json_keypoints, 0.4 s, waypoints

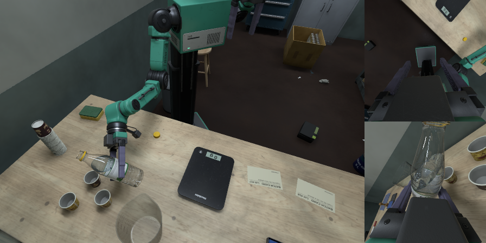R 574 -539 108, 90 -25 -36, -44 -49 -75, 59. L 391 -15 412, 0 0 -100, 0 -100 0, 80. Camera 909 -462 681, -61 27 -74, 40 92 1
{"right": {"points": [466.1, -508.8, 151.9, 591.1, -519.8, 137.9, 556.4, -558.3, 78.9]}, "left": {"points": [391.6, -15.2, 531.9, 391.3, -65.0, 411.8, 391.2, 35.0, 412.0]}}

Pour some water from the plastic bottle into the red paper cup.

{"right": {"points": [467.9, -502.4, 121.7, 592.9, -512.9, 115.5, 565.7, -538.2, 51.5]}, "left": {"points": [391.1, -14.9, 531.8, 390.8, -64.8, 411.8, 390.8, 35.2, 411.9]}}
